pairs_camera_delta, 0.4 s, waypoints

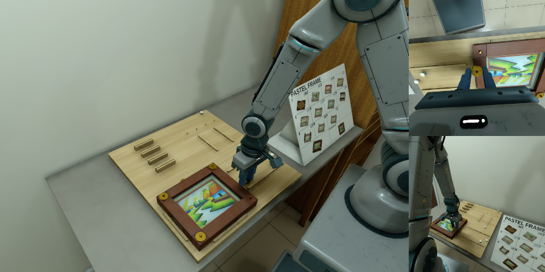R 131 136 831, -4 77 63, -75 39 -53, 27. Base. Camera 731, 4 -77 -63

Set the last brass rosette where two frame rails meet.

position x=+3 y=+27 z=-8 rotation rx=-0.1 ry=+0.0 rz=+0.0 grip=-26 | base forward=+0 left=+0 turn_left=+0.0
